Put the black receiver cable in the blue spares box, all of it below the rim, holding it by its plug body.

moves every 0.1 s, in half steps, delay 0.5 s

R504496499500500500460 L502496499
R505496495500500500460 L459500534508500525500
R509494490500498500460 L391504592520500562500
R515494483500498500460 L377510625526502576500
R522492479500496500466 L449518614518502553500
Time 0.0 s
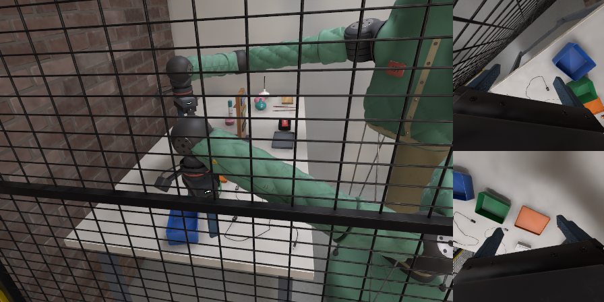C528 R457603488500600500454500589110e512564601 L479615380500600500454500589110e593608351

R529492471500496500500 L534526580508500523500
R537488458499494502500 L585528561
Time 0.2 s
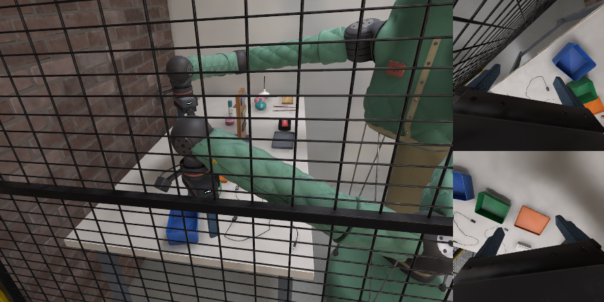C528 R457603488500600500454500589095e512564601 L479615380499600500454500589110e593608351

R543486452500492500500 L602522543501500504500e560554492
R549486445500490500500 L609522541e563550489
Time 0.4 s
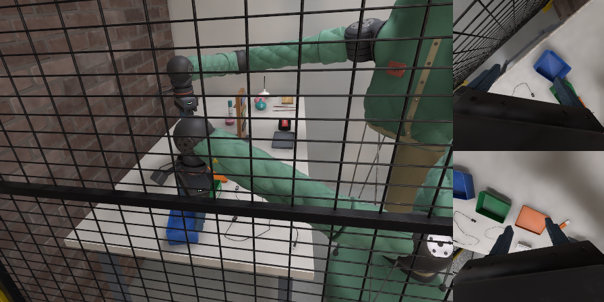C528 R458602487500600500454500589056e512565601 L465616392474596509457481588110e592611355

R555488439500490500500 L609522539
R558486433500490500500 L605520540
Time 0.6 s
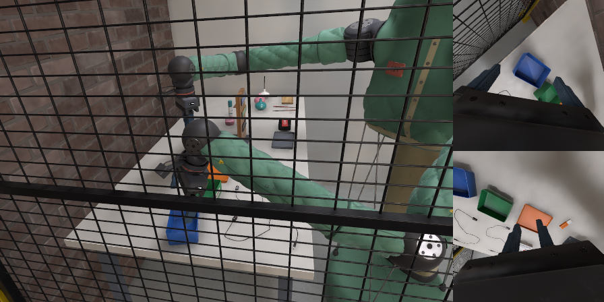C528 R460602485500600500452500588032e511565599 L463619402461591513461471587110e594619361

R567486423500488500500 L609522541
R573484417500488500500 L609520539
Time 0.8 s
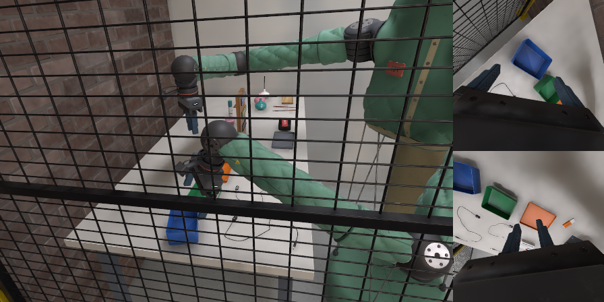C528 R464601480500600500451500587032e510565597 L472622408459590514461469587110e600625362

R580484406500486500500e469506417 L613520540
R587484398500484500500e465480409 L613520540
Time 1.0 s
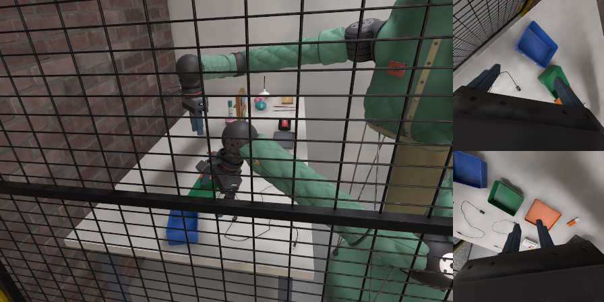C528 R469600475500600500448500585032e509566594 L483624412458590513461469587110e607631360

R592488393500482500500e466478399 L611520540
R595492392500482500500 L609520539
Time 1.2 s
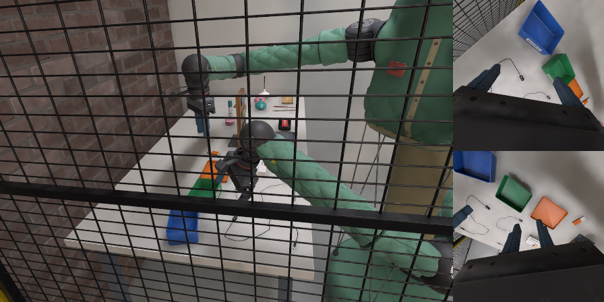C528 R475599468500600500445500583032e507567589 L494626416458590513462469587110e614636359

R594496394500484500500e475494389 L608520539501500498500
R592498395500484500500e477476390 L608520539
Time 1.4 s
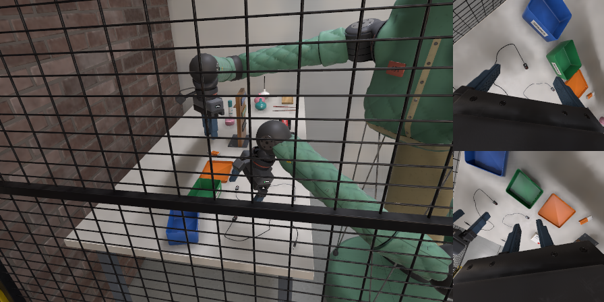C528 R482598459500600500441500581032e504568583 L505628420458590513461469587110e621640359

R591504397500484500500e483480385 L607520541
R592520395499482498500 L611522542
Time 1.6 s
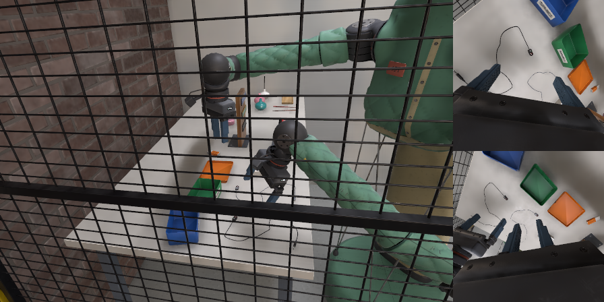C528 R491597448500600500436500577032e501566574 L516631424458590513461469587110e628644359

R588542400499482498500 L608520539e566520500
R577568412500484500500 L592516534
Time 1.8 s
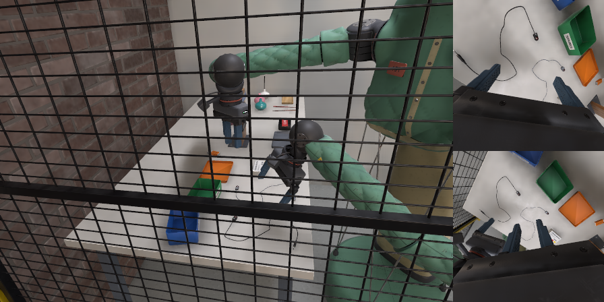C528 R501596437500600500431500573032e498564563 L527633429458590513462469587110e635648359

R565590425499484502500 L572512524
R558608435498484499500 L554510521
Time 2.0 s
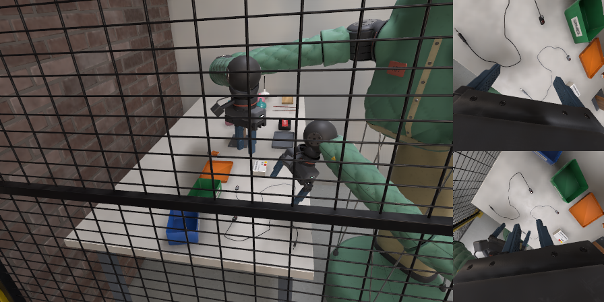C528 R510596427499600500427499569032e495562553 L538635433458590513461469587110e642651359

R548618447498482499500 L535506514
R538624461498482499500 L518502509
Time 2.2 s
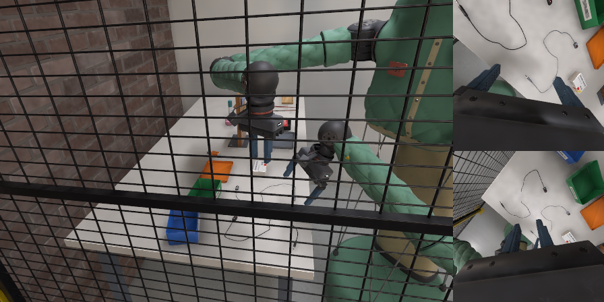C528 R519599416500600500423500564032e494561541 L549637437458590513461469587110e650654360

R529624471500484500500
R518610482500486500500
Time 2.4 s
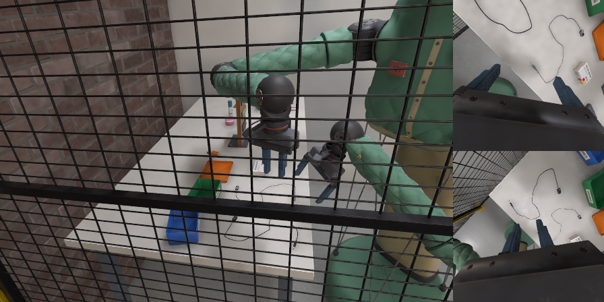C528 R527607407500600501420499560032e495565530 L558639440458590514461469587110e656656360

R508588492498490501500
R504564499498492501500
